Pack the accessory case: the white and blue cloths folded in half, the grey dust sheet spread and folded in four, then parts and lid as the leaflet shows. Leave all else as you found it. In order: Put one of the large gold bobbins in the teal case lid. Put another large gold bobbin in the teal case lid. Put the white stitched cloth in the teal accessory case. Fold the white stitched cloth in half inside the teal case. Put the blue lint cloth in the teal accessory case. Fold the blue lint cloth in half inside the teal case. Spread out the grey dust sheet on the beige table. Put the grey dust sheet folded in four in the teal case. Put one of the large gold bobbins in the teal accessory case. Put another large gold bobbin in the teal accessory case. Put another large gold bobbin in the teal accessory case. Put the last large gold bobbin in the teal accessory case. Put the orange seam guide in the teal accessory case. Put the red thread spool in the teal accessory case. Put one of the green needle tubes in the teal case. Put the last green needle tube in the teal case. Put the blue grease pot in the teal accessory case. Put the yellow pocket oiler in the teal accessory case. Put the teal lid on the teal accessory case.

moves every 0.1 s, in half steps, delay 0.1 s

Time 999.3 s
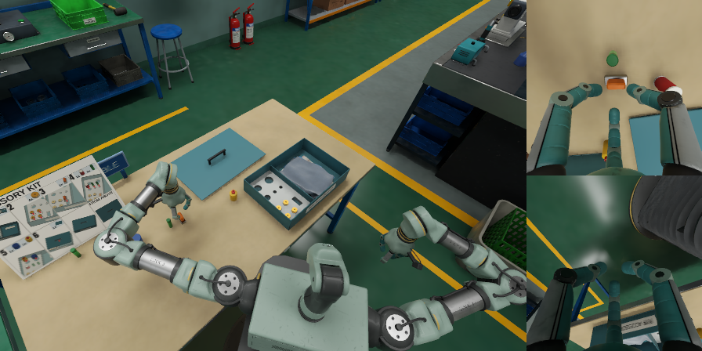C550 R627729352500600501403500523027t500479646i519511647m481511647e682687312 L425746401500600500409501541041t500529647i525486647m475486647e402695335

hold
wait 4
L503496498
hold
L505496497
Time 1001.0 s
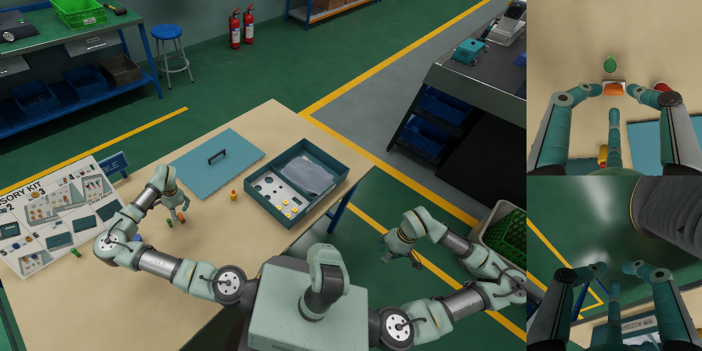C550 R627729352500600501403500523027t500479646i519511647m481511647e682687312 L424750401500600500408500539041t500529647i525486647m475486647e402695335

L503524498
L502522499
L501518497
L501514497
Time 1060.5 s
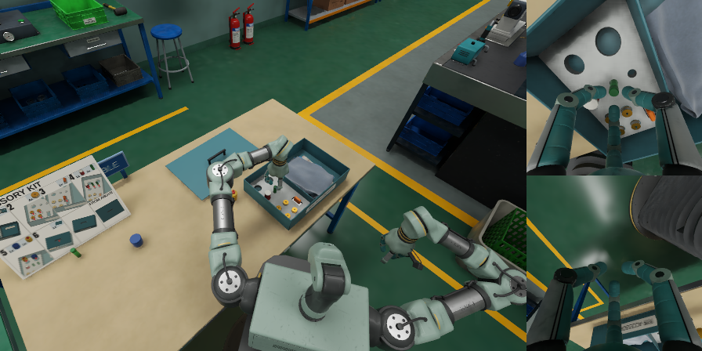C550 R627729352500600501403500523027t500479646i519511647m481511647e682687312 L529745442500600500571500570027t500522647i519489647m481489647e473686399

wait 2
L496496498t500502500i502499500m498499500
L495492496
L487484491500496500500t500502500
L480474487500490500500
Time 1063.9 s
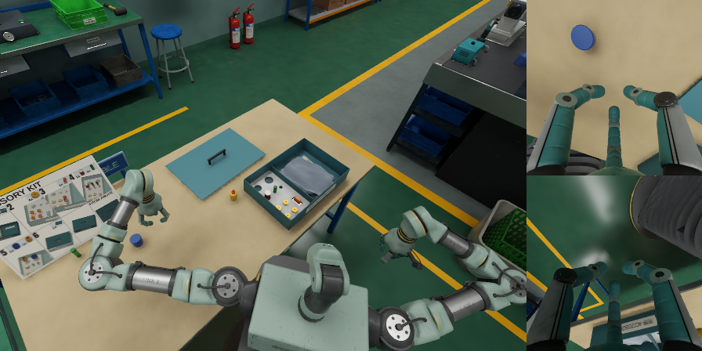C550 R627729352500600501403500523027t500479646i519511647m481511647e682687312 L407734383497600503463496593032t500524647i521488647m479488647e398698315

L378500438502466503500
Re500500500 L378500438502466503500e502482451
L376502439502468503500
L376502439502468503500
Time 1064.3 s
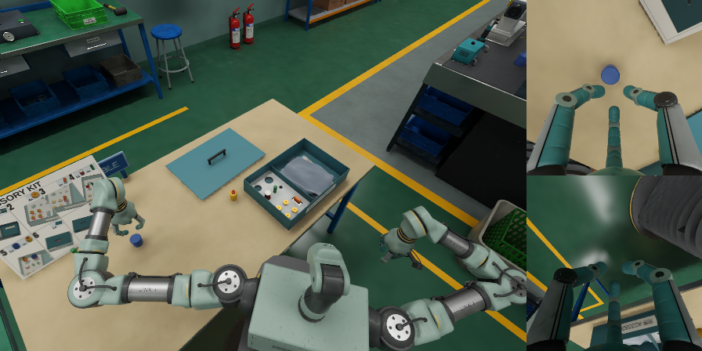C550 R627729352500600500403500523027t500479646i519511647m481511647e682687312 L386734373495600503446495584032t500524647i521488647m479488647e398695304

L377502441502468503500
L380502442502470503500
L386506447502472503500e498498511
L393512455502476503500e496506524
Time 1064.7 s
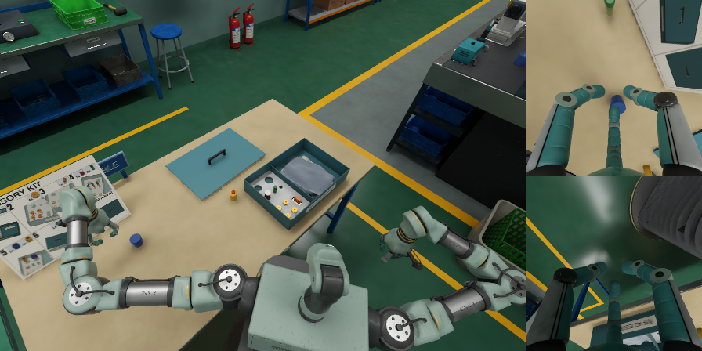C550 R627729352500600501403500523027t500479646i519511647m481511647e682687312 L364735364494600503432493573032t500524647i521488647m479488647e398692301

L403520467501480502500
L412526478499484503500
L421528484499488503500
L427528490499490503500
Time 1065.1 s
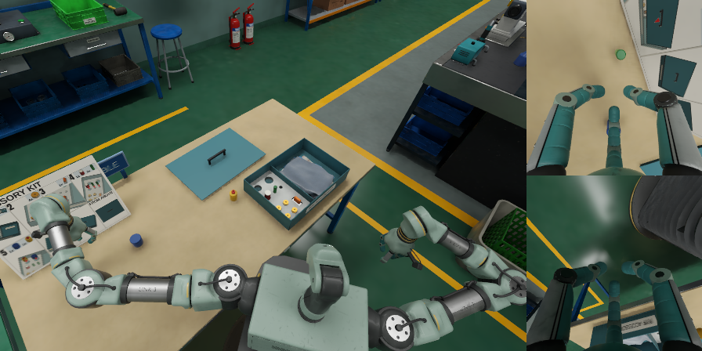C550 R627729352500600501403500523027t500479646i519511647m481511647e682687312 L347739358493600503423493563032t500524647i521488647m479488647e398693306

L440524491501492502500
L452518492501494502500
L471510495501496502500
L483504496
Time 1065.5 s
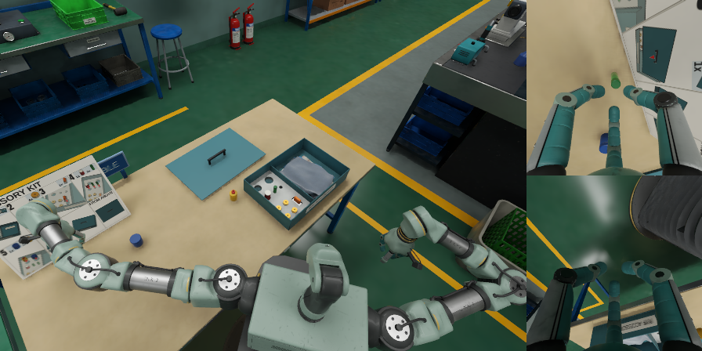C550 R627729352500600501403500523027t500479646i519511647m481511647e682687312 L336744357493600503420492559032t500524647i521488647m479488647e398693317

hold
hold
hold
hold
hold
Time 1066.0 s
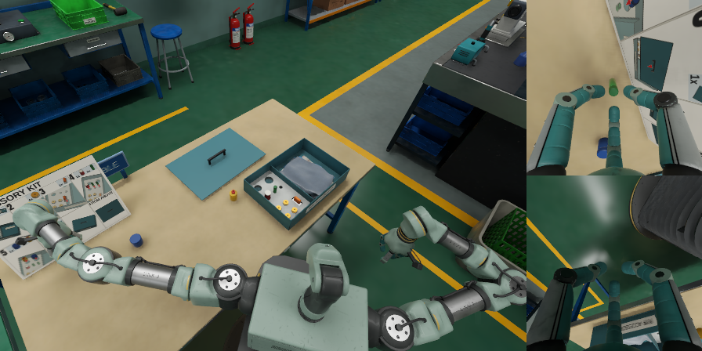C550 R627729352500600501403500523027t500479646i519511647m481511647e682687312 L333744357492600503419492558032t500524647i521488647m479488647e399693320

L503496498
L506496498
hold
hold
hold
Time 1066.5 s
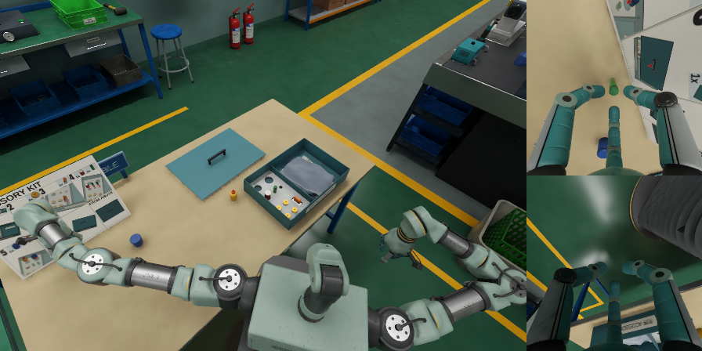C550 R627729352500600501403500523027t500479646i519511647m481511647e682687312 L334744357492600503419492558032t500524647i521488647m479488647e399693319

hold
L503500498t500499500i499501500m501501500
L502504496
L502516496
L501524497
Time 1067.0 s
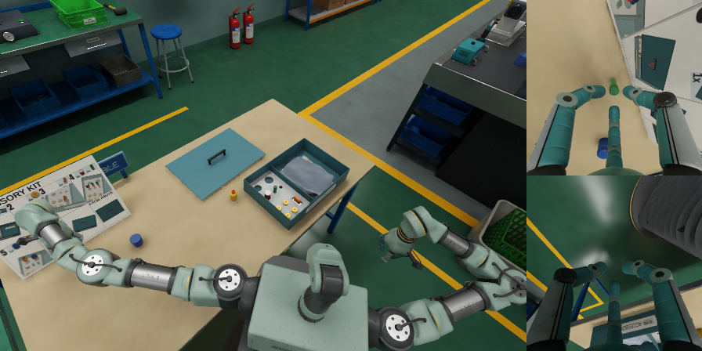C550 R627729352500600501403500523027t500479646i519511647m481511647e682687312 L334745357492600503419492558030t500523647i520488647m480489647e399693319

L501528497
L502526499
L501522497
L502518499
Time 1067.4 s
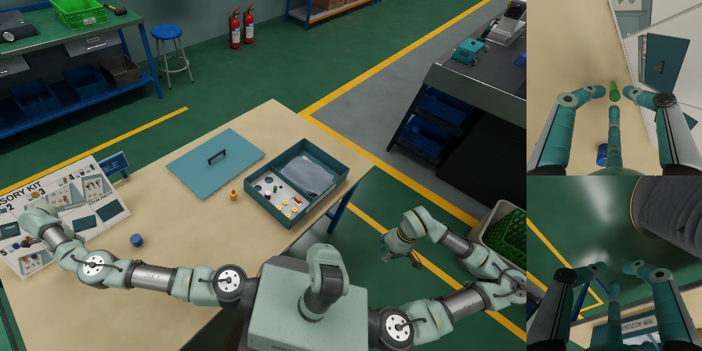C550 R627729352500600501403500523027t500479646i519511647m481511647e682687312 L334750357492600503419492558030t500523647i520489647m480489647e399695318

L501512497
L502506499
L501502497
hold
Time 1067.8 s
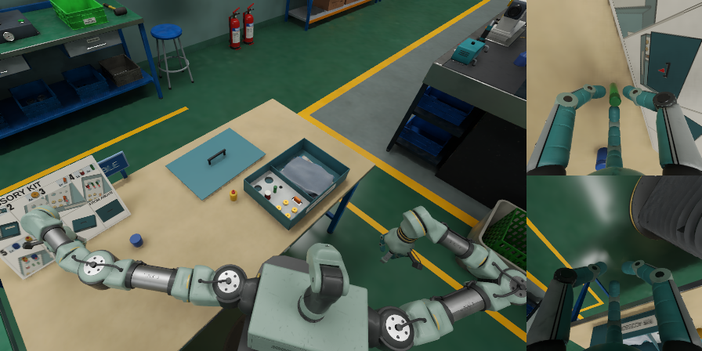C550 R627729352500600501403500523027t500479646i519511647m481511647e682687312 L334753357492600503419492558030t500523647i520489647m480489647e398696318

hold
hold
Lt500496500i496503500m504502500
Lt500495500i495503500
Lt500495500i495503500m504502500
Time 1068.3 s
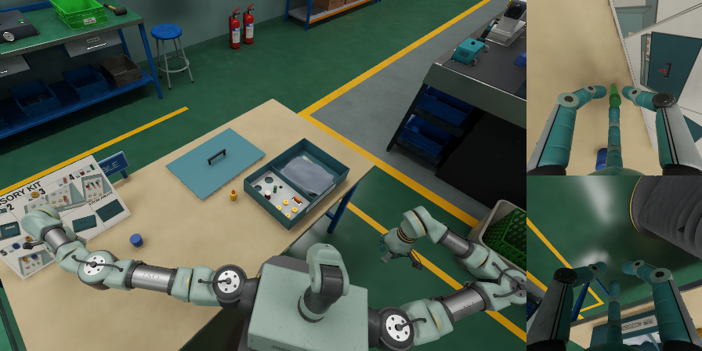C550 R627729352500600501403500523027t500479646i519511647m481511647e682687312 L334753357492600503419492558025t500521647i518490647m482490647e398696318

Lt500495500i494503499m504503500
Lt500495500i495503499m504503500
Lt500495500i495503500m505503500
Lt500499499i499500499m502501499
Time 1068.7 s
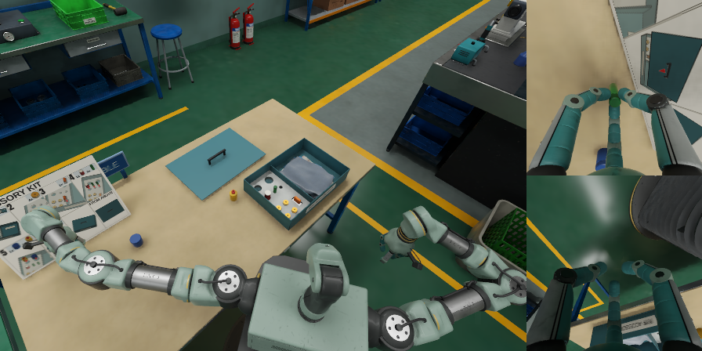C550 R627729352500600501403500523027t500479646i519511647m481511647e682687312 L334753357492600503419492558014t500515647i512493647m486492647e398696318

Lt500496498i495503497m506503497
Lt500496497i494503496m506503496
Lt500496498
hold
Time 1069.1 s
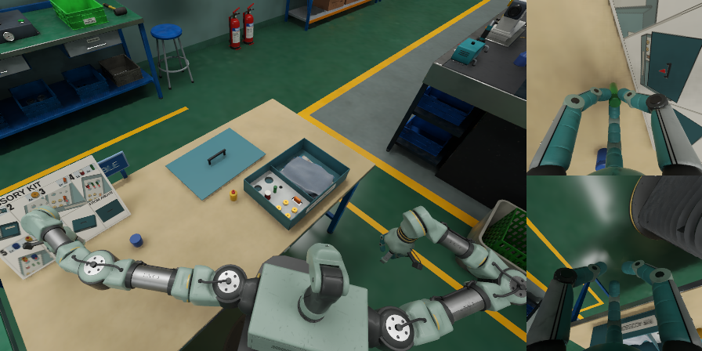C550 R627729352500600501403500523027t500479646i519511647m481511647e682687312 L334753357492600503419492558013t500514646i512494646m487492647e398696318

Li495502498
hold
hold
hold
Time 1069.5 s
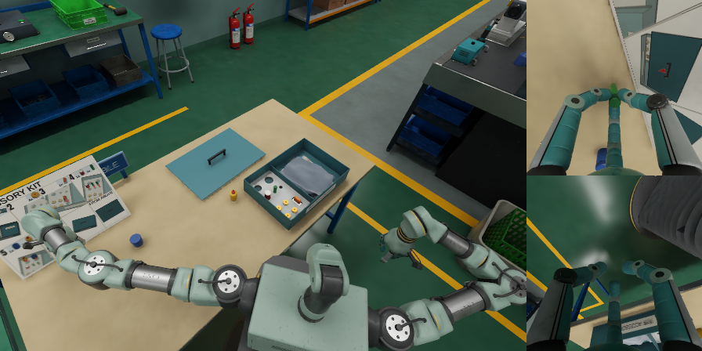C550 R627729352500600501403500523027t500479646i519511647m481511647e682687312 L334753357492600503419492558013t500514646i512493646m487492646e398696318

L503494498
L503488498
L505480497
L507474496
L512470497
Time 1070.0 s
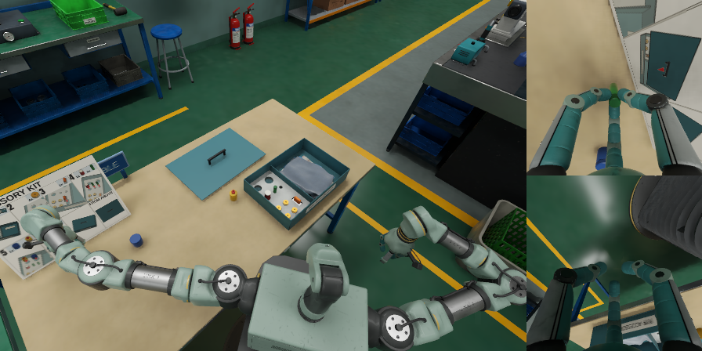C550 R627729352500600501403500523027t500479646i519511647m481511647e682687312 L334752357492600503419492558013t500514646i512493646m487492646e398695318

L526462500e496498472
L543456504
L561448506
L574444508
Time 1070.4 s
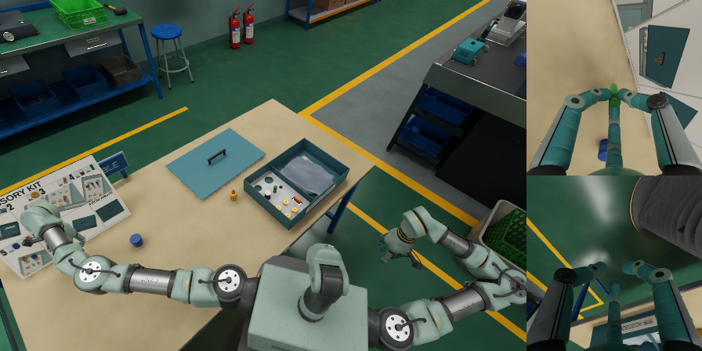C550 R627729352500600500403500523027t500479646i519511647m481511647e682687312 L337747357492600503419492558013t500514646i512493646m487492646e398695313

L586446512
L592450517
L604460529499502498500e502498470
L612470538
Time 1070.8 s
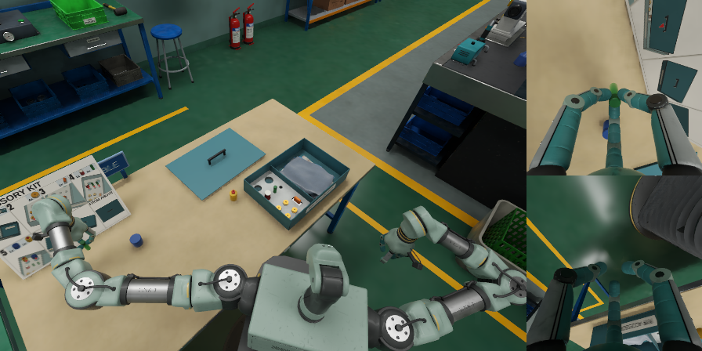C550 R627729352500600501403500523027t500479646i519511647m481511647e682687312 L350738359491600503419491558013t500514646i512493646m487492646e398693303

L619480550501504497500
L623486552501504497500
L625488555501506497500
L628488556
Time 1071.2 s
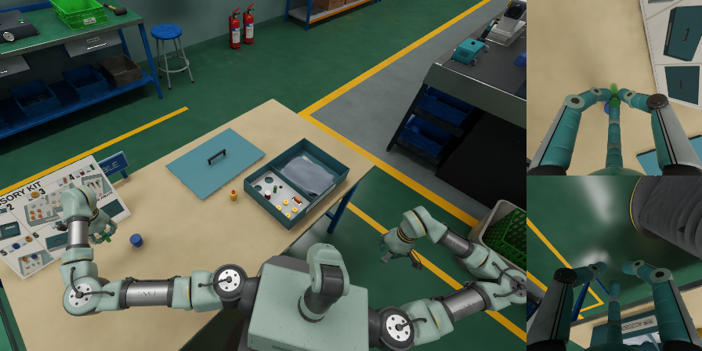C550 R627729352500600501403500523027t500479646i519511647m481511647e682687312 L370734366492600503420492560013t500514646i512493646m487492646e398693301

L626488557500504500500
L628488556500504500500
L626488557500506500500
L628488556501506497500
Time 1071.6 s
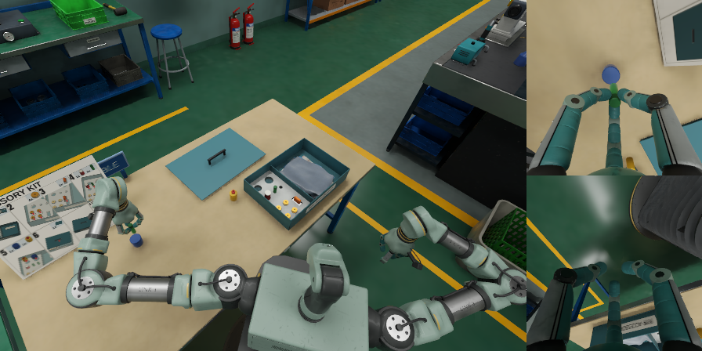C550 R627729352500600500403500523027t500479646i519511647m481511647e682687312 L391733375491600503422491562013t500514646i512493646m487492646e398693306

L626488557
L625488555501504497500
L625486555499504498500
L627488554499506498500
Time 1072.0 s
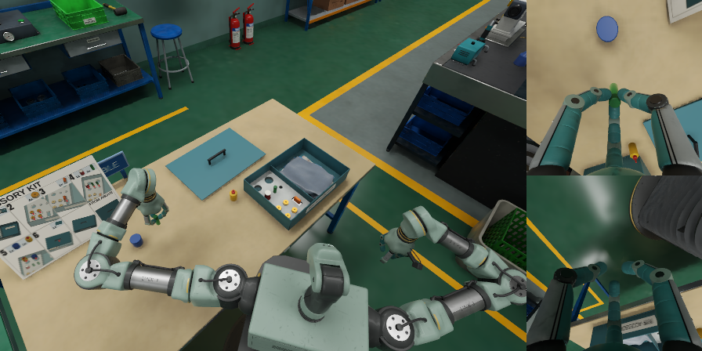C550 R627729352500600501403500523027t500479646i519511647m481511647e682687312 L412731385492600503423492564013t500514646i512493646m487492646e399693318

L626488557
L626488557502504499500m505504498
L626488557502504499500
L627486554500506500500
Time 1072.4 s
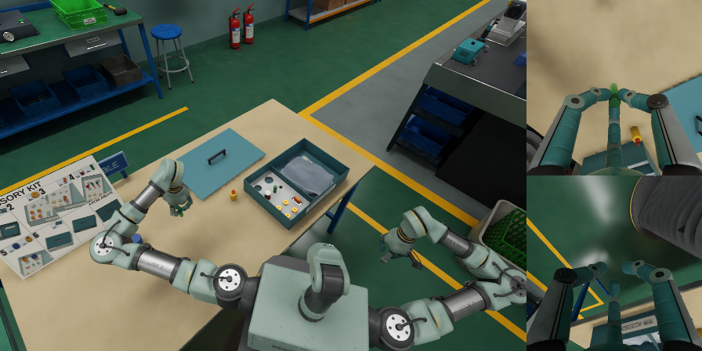C550 R627729352500600501403500523027t500479646i519511647m481511647e682687312 L434730394492600503425492566013t500514646i512493646m487492646e402692336

L627486554e555490619
L626486557500504500500e561486618
L626488557502504499500e569480612
L626488557502506499500e576478608
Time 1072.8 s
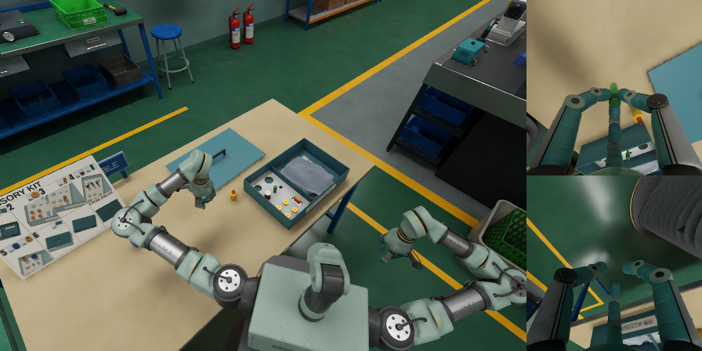C550 R627729352500600501403500523027t500479646i519511647m481511647e682687312 L455728403492600503427492568013t500514646i512493646m486493647e411691356

L625488555e582478602
L624486556502504499500
L624488556499504498500
L621490556e600478586
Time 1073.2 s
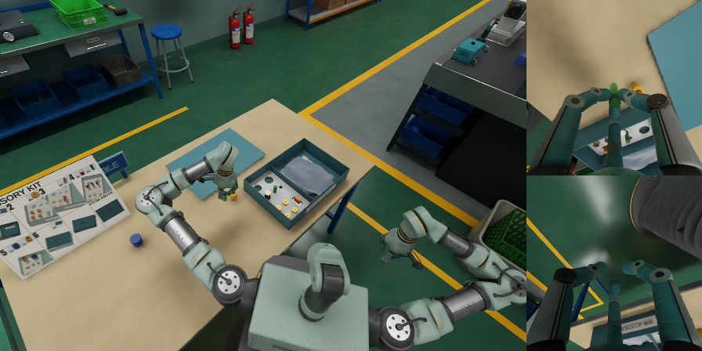C550 R627729352500600501403500523027t500479646i519511647m481511647e682687312 L476726413493600504429492570013t500514646i512493646m486493647e425687373

L615492557500504500500
L609492559
L603496560502502499500
L598496561
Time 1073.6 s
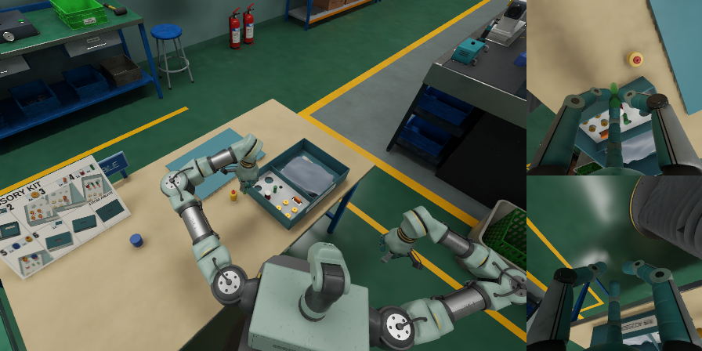C550 R627729352500600501403500523027t500479646i519511647m481511647e682687312 L496725422492600503430493571013t500514646i512493646m486493647e442684386

L595498563
L595498563
L594498561
L593500560
